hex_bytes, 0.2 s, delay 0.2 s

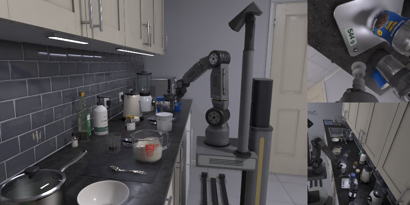R 168 309 1621, -21 87 44, -85 -39 36, 40. Base. Camera 442, 0 17 98, 100 1 0

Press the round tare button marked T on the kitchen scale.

8058017F2800800800000800800800
